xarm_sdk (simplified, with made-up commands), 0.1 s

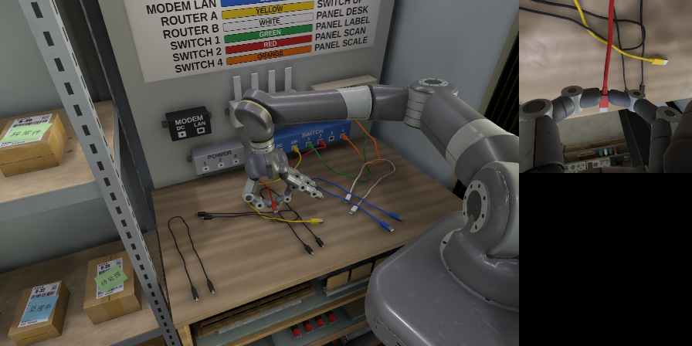R 548 45 108, -17 -5 -98, -40 -91 11, 7, tips 0 -17 157, 30 126 156, 0 13 159, -30 126 156. Base. Camera 2 438 711, 68 -44 -59, -56 -82 -4
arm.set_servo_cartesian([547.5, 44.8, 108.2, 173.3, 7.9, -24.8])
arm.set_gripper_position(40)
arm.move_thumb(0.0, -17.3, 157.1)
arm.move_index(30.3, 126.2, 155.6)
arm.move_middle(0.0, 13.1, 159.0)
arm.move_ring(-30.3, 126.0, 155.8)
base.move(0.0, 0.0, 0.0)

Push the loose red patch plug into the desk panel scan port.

arm.set_servo_cartesian([552.5, 22.9, 146.1, 173.3, 8.4, -8.8])
arm.set_gripper_position(0)
arm.move_thumb(0.0, 0.9, 145.2)
arm.move_index(30.3, 126.2, 155.8)
arm.move_middle(0.0, -16.6, 138.3)
arm.move_ring(-30.3, 126.7, 155.4)
